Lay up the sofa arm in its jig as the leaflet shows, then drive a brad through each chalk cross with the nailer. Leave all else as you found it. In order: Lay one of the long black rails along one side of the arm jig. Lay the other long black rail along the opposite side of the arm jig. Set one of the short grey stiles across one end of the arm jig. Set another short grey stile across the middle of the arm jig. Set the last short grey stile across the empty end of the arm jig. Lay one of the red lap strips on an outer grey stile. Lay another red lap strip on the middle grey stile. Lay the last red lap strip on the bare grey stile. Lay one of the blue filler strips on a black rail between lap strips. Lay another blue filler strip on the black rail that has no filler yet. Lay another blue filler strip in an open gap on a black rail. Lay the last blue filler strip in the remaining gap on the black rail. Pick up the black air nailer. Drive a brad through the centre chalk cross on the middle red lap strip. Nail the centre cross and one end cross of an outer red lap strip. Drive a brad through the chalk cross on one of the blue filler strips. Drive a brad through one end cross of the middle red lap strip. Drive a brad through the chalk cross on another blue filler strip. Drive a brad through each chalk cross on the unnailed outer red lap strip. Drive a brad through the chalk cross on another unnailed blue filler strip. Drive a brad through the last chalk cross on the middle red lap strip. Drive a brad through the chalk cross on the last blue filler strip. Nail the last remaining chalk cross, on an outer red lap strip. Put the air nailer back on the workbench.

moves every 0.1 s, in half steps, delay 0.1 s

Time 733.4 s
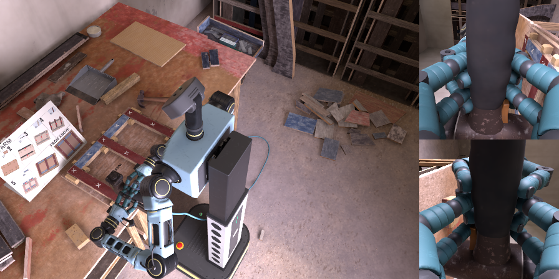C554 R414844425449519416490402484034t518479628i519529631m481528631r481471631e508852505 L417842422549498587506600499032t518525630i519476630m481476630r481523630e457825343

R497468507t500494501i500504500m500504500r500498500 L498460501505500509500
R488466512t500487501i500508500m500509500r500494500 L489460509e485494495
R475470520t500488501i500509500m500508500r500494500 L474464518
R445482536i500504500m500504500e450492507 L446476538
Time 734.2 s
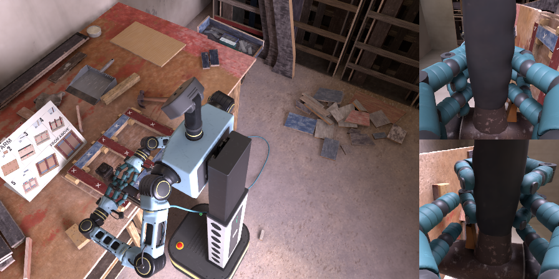C554 R398838435449519416490402483059t518463631i519538631m481538631r481462631e493849508 L402836431550497587503600501032t519525630i519476630m481478630r481524630e438828347

R395498569 L392494569
R415506557 L412502556500498504500
R439514542 L436510541
R466514525 L465508524
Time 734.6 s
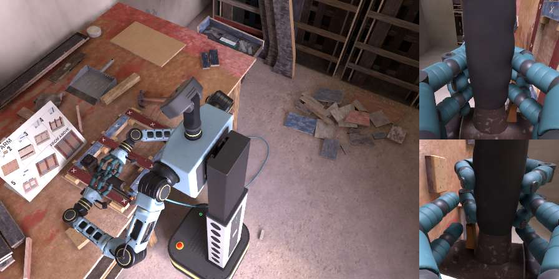C554 R381839445449519416490402484059t518463631i519538631m481537631r481463631e482844510 L384837441550498587502600501032t519525630i519476630m481478630r481524630e423831357

L487502513
hold
hold
hold
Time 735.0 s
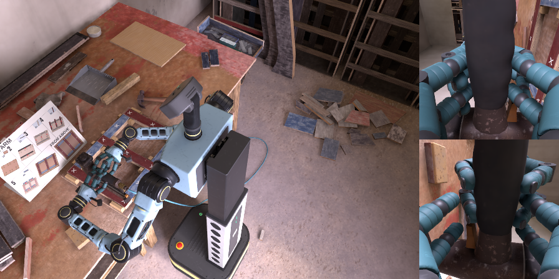C554 R378840447449519416490402484059t518463631i519538631m481537631r481463631e480843510 L381838444549498587502600501032t519525630i519476630m481478630r481524630e421832359

hold
L503494501
hold
hold
